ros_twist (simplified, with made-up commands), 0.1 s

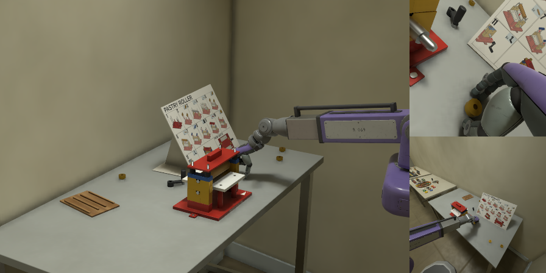R 702 -197 878, 0 0 -100, 100 -5 0, 40, tips 15 20 122, 24 75 123, 6 75 123, -9 32 79, -18 32 70. Base. Camera 73 1976 1800, 31 -89 -32, -94 -34 1

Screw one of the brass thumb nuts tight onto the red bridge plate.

twist: {linear: {x: 0.000, y: 0.000, z: 0.000}, angular: {x: 0.00, y: 0.00, z: 0.00}}
gripper: {position: 0.039}
thumb: {thumb_x: 0.001, thumb_y: 0.010, thumb_z: 0.001}
index: {index_x: 0.000, index_y: 0.000, index_z: 0.000}
middle: {middle_x: 0.000, middle_y: -0.010, middle_z: 0.000}
ring: {ring_x: 0.000, ring_y: 0.000, ring_z: 0.000}
little: {little_x: 0.000, little_y: 0.000, little_z: 0.000}
cmd_vel: {linear: {x: 0.000, y: 0.000}, angular: {z: 0.00}}
